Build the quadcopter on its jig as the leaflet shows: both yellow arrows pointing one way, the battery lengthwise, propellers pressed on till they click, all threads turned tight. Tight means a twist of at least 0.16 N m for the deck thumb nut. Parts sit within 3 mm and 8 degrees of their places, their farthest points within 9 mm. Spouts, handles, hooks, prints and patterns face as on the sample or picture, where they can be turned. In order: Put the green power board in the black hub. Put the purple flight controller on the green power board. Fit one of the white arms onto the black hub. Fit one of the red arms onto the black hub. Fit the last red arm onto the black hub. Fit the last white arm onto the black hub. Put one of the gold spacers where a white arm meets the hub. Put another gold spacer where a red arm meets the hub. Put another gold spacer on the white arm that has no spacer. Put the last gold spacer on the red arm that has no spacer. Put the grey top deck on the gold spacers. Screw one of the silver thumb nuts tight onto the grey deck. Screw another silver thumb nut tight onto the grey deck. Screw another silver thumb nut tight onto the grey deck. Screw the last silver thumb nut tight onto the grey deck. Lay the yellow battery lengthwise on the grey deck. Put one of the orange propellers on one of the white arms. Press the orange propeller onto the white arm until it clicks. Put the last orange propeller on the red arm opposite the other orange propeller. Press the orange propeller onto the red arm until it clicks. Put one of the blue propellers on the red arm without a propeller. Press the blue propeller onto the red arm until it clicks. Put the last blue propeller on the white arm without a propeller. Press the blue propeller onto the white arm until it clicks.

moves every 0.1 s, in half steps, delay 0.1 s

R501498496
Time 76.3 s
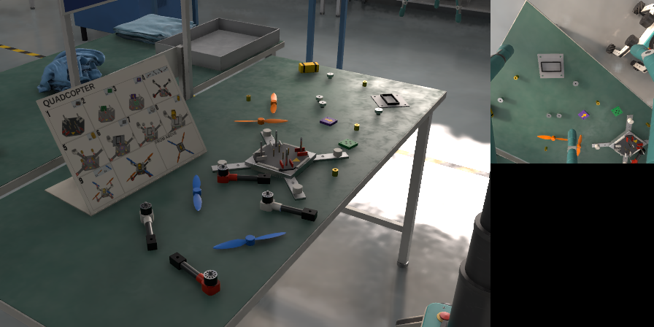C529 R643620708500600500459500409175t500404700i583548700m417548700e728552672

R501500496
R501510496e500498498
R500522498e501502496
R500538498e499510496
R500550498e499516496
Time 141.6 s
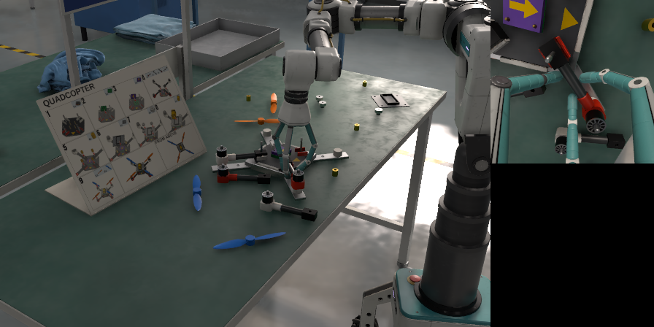C529 R528695590497600499565501424031t500477700i516510697m480512700e557615679

Ri504502501
Ri503502502
Ri503501501
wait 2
R502490498
R502478498
R498450498500496500500e499468504
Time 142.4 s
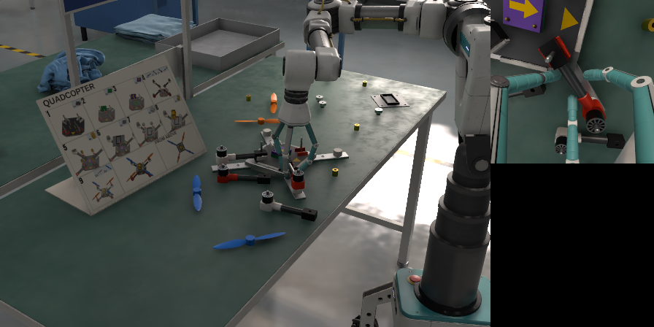C529 R528694590497600499565501424037t500475700i522512699m478513700e557615679

R492428498500488500500e500454502
R474422499502466500500
R455434501502442498500
R434458501504418499500
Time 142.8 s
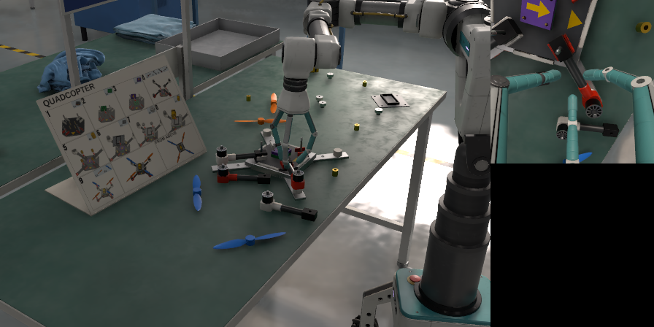C529 R526685590496600499570502428038t500475700i522512699m478513700e556609679

R422478502504402499500
R416490501504392499500
R414496501502388498500
R416498501502390498500e486500458
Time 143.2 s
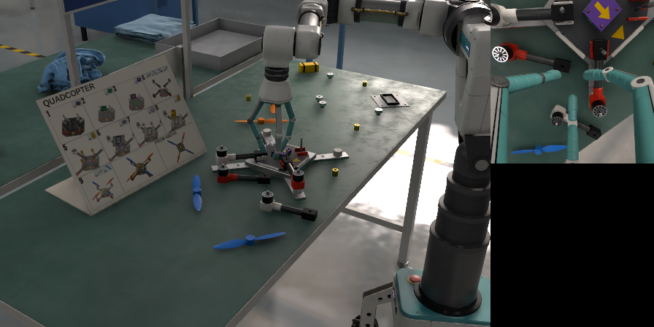C529 R514680591498600499596502471038t500475700i522512699m478513700e555606674

R420498504502396498500e488498459
R436498503502416500500
R455498501502438500500
R476504499502464500500
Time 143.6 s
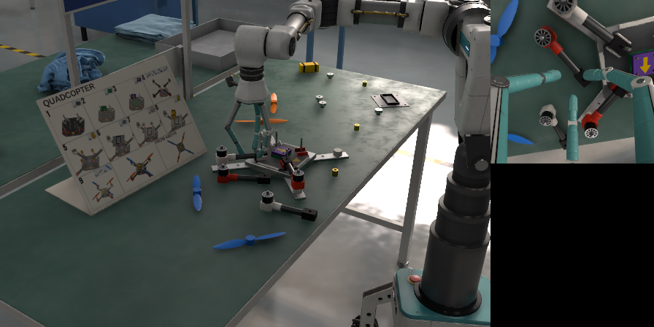C529 R501680592500600500596500530038t500475700i522512699m478513700e553606668

R488510500
R496518497500494502500
R500520498
R502514498
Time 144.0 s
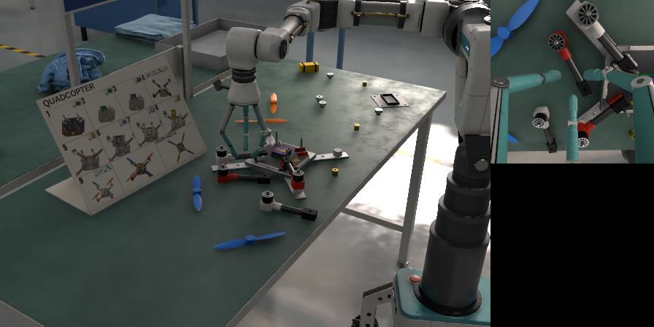C529 R497681592500600500590499544038t500475700i522512699m478513700e552607665

hold
R502500498
hold
hold
hold
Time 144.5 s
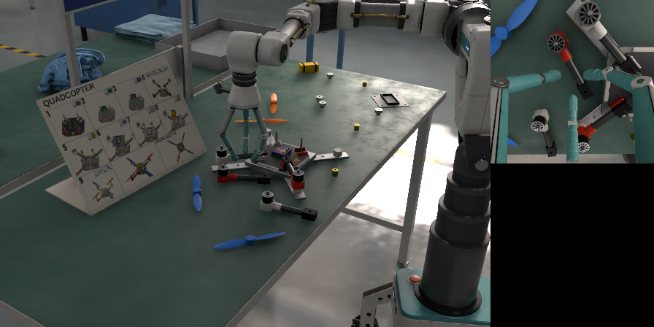C529 R497683592500600500590500544038t500475700i522512699m478513700e552608666

R503504495500504500500i501501500m499500500
R503514495500506500500
R503536495
R501556496
R503568496
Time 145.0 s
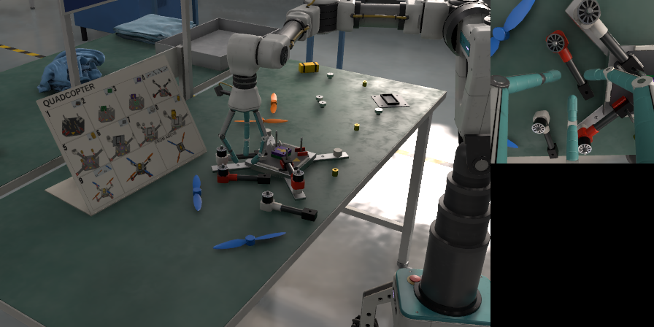C529 R497686591500600500591500542039t500475700i523513699m478513700e552610666

R502568498e499532494
R502556498
R502542498
R502526498
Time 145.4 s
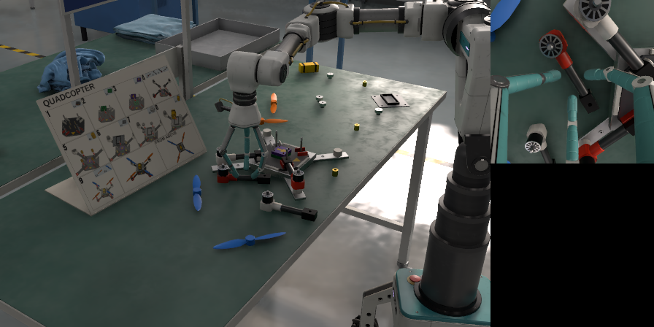C529 R497697591500600500591500542039t500475700i523513699m478513700e552615665

R502514498
hold
hold
hold
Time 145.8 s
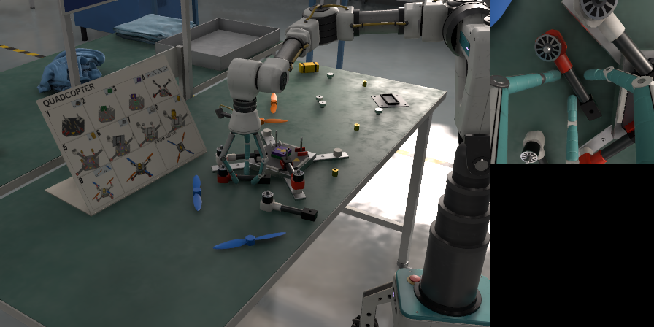C529 R498700591500600500591500542039t500475700i523513699m478513700e553617665

hold
hold
hold
R502498500
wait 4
Rt500506500i492495498m505497500
Ri490494497
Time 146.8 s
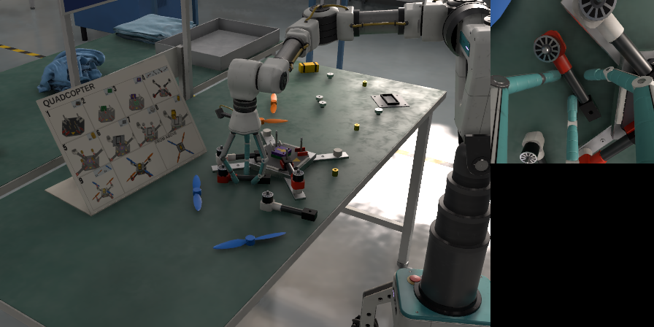C529 R498701592500600500591500542039t500475700i523513699m478513700e553617665

Rt500504500i490494497
Ri490495497
Ri490495497
Rm503500500
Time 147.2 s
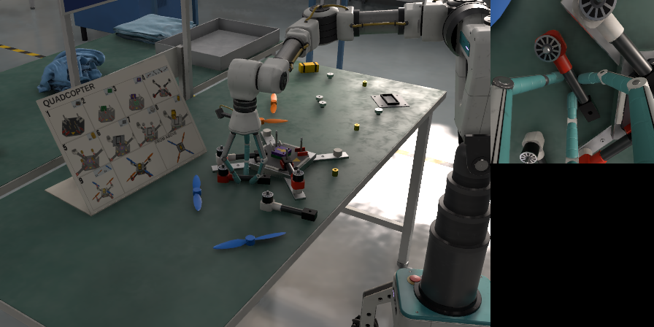C529 R498701592500600500591500542025t500480700i513508697m481510700e553617665

Rt500501499m505501499
Rt500502499i493495497m507501499
Rt500503499m508502498
Rm509503498
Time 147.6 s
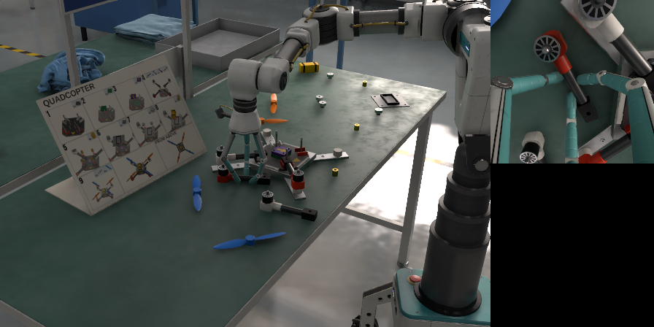C529 R498701592500600500591500542024t500479699i512507696m481509700e553617665

hold
hold
R500492498
R500482498
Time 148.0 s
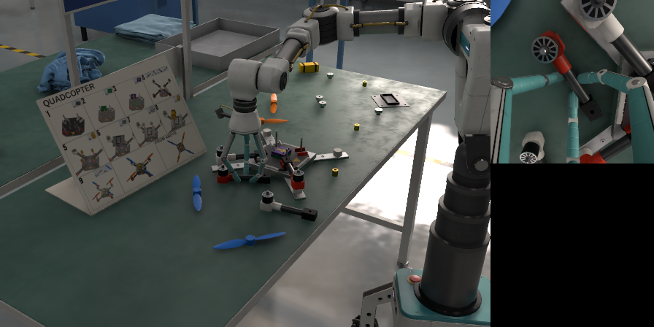C529 R498701592500600500591500542024t500480699i514507697m484511699e553617665

R500458498
R503436496
R503420496
R503420496
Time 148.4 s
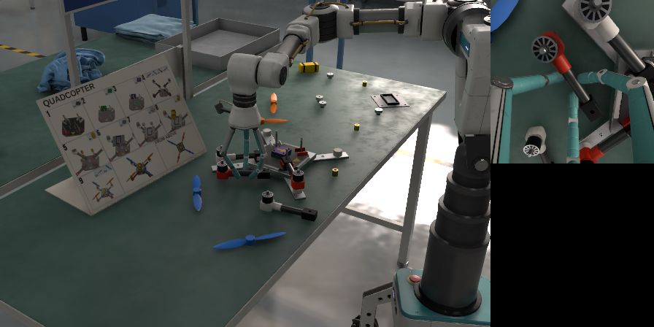C529 R497696592500600500591500542024t500480699i514507697m484511699e552615665

R502440498
R502462498
R502482498
hold
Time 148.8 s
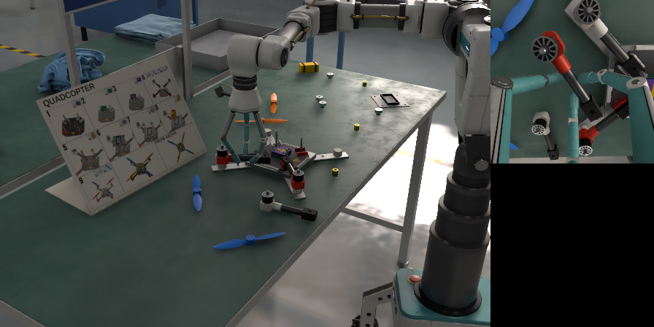C529 R498685592500600500591500542024t500480699i514507697m484511699e552610666

hold
hold
R502488498
R502476498
R502458498e498474498
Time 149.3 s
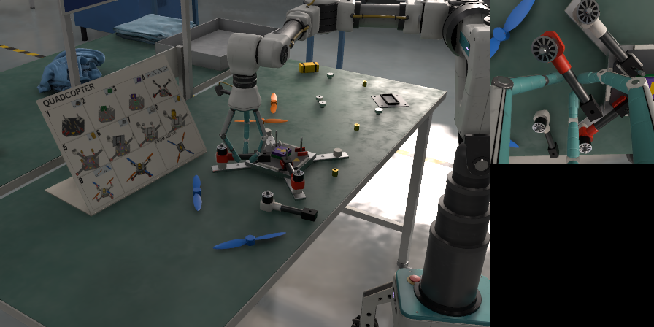C529 R498684591500600500591500542024t500480699i514507697m484511699e552609666

R502446498502502500500
R508452502502510500500
R515468505500522500500
R531484517500546500500
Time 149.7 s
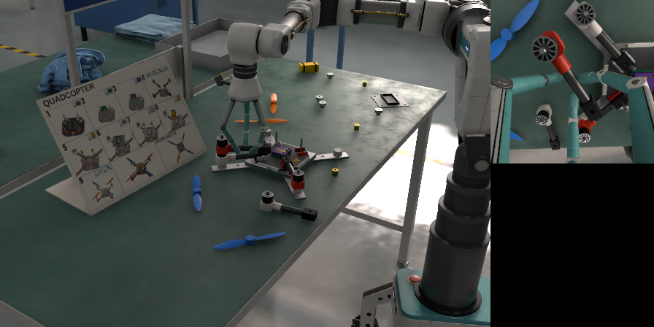C529 R498677592500600500591500541024t500480699i514507697m484511699e552605666

R548494526500572500500
R560496535500592500500e519494559
R568498538500604500500
R571498541500608500500
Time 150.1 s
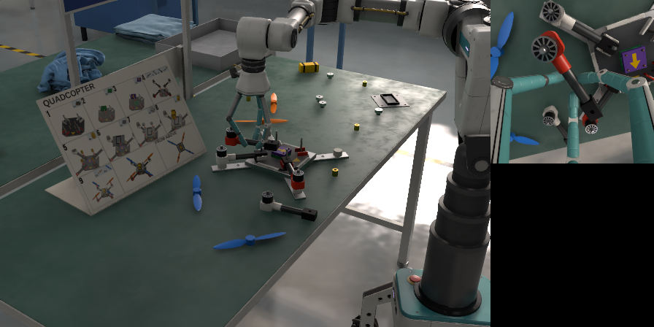C529 R504675595500600500600500508024t500480699i514507697m484511699e554604673

R571498541500610498500
R571498541500612498500e528496563
R571498541500612498500e530492561
R572498539500612500500
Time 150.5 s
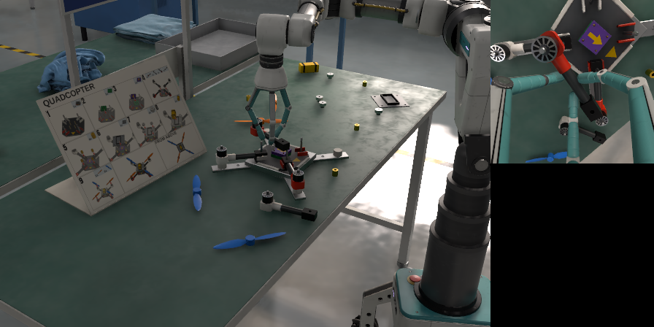C529 R515675603500600500585500448024t500480699i514507697m484511699e559603684

R574496540500612500500
R573498542500612498500
R571498541500612498500e537496559
R571498541500612498500e538492555
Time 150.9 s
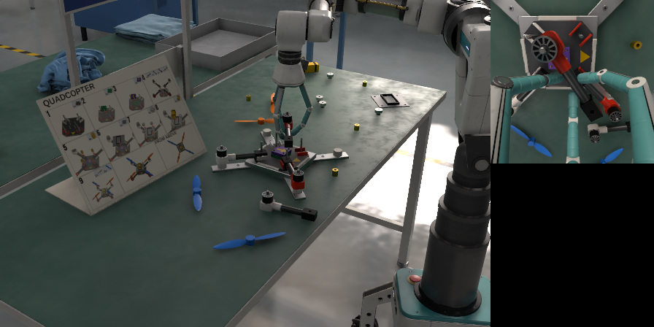C529 R527675610499600500538500407024t500480699i514507697m484511699e564602694

R572498539500610498500e541490557
R572496539500610498500
R571498541500610498500
R566502538500604500500
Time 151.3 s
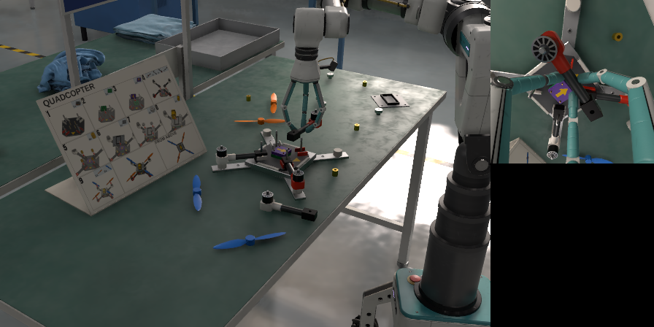C529 R539675617500600500476500403024t500480699i514507697m484511699e571601703

R559508532500592500500
R542514523500566500500
R528516512500540498500
R513512505502520498500
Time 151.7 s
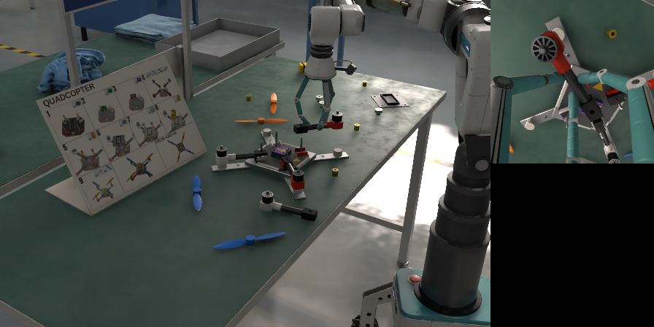C529 R548677623499600500429499429024t500480699i514507697m484511699e577601710

hold
hold
hold
hold
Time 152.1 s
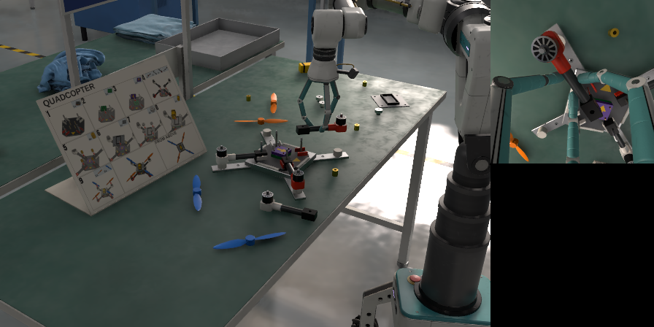C529 R550679624500600501423500436024t500480699i514507697m484511699e577602711

R501500496500500498500
R499504496
R499510496
R501516496500500498500
R503516496
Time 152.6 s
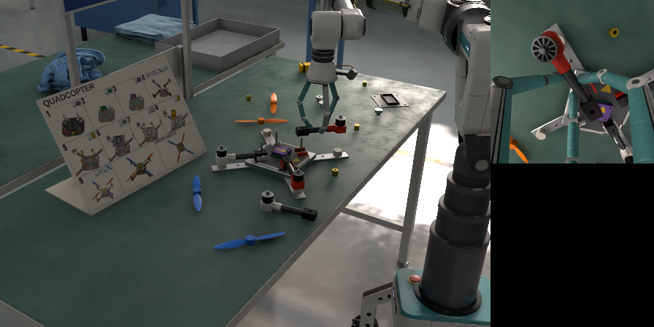C529 R550680624501600501423501436024t500480699i514507697m484511699e577602710

R502514498
R500510498
hold
hold
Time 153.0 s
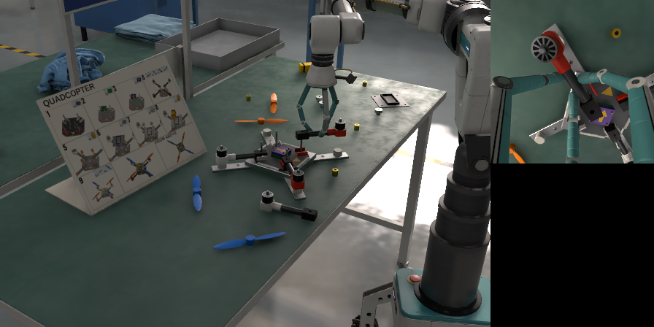C529 R550682624502600501423502436024t500480699i514507697m484511699e576604710

hold
R502498498
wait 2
R502500498
R503504496
R503514496e503504505
R501522496
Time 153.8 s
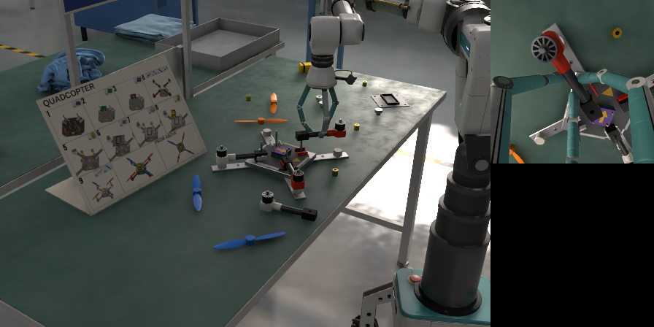C529 R550683624502600501423502436024t500480699i514507697m484511699e576605710

R500530498
R500534498
R502536498
R502534498
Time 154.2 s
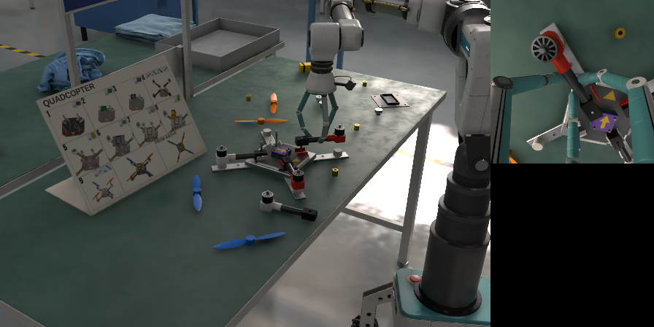C529 R549688624502600501423502436024t500480699i514507697m484511699e576607710

R502530498
R502524498
R500514498
R501508496
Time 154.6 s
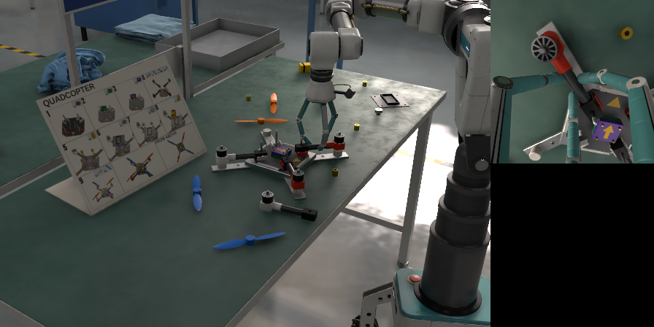C529 R550693624502600501423502436024t500480699i514507697m484511699e576610710

hold
hold
R502498498
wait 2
Rt500500501i495498498m499499500
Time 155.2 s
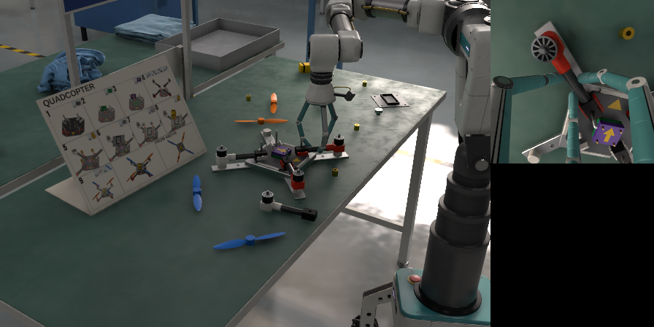C529 R550695624502600501423502436024t500480699i514507697m484511699e576611710

Rt500499500i499500500m500499500
Ri501500500m499501500
Rt500498499i501501500m499502500
Rt500497500i502501500m498502500
Rt500497500i502501500m498502500
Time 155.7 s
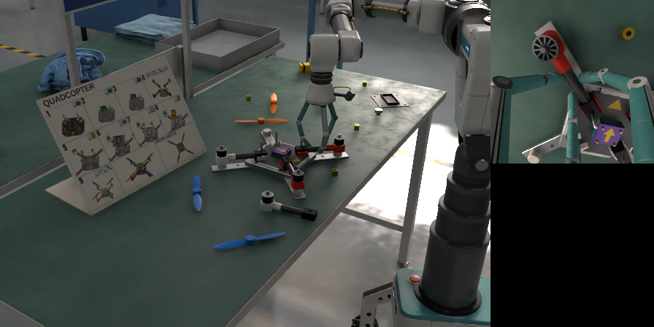C529 R550694624502600501423502436027t500479699i516508697m483511699e576611710

Ri502501500
Rt500499500i502501501m498501500
Rt500499500i503502501m498500500
Ri503503502m498500500
hold
Ri502502501
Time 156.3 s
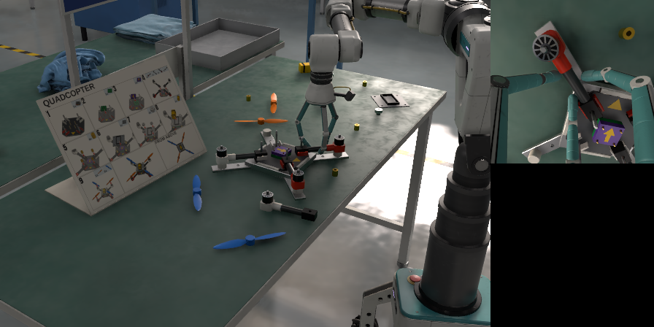C529 R550695624502600501423502436036t500475699i520511699m479513699e576611710

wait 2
R500490498
R500478498
R500450498
R501424494500502500500
